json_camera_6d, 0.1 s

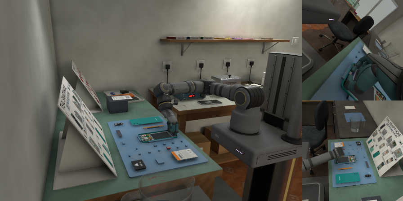R 97 157 998, -1 96 26, 35 25 -90, 5, tips 14 27 90, 15 52 91, 6 37 62. Base. Camera 452, 1 -95 -30
{"arm": {"position": [0.097, 0.157, 0.998], "rotation": [0.938, -0.087, 0.336, 0.347, 0.249, -0.904], "gripper": 0.005, "thumb": [0.014, 0.027, 0.090], "index": [0.015, 0.052, 0.091], "middle": [0.006, 0.037, 0.062]}, "base": [0.000, 0.000, 0.000]}

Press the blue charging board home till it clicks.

{"arm": {"position": [0.098, 0.157, 0.999], "rotation": [0.938, -0.088, 0.336, 0.347, 0.250, -0.904], "gripper": 0.006, "thumb": [0.014, 0.027, 0.091], "index": [0.015, 0.052, 0.091], "middle": [0.006, 0.037, 0.062]}, "base": [0.000, 0.000, 0.000]}
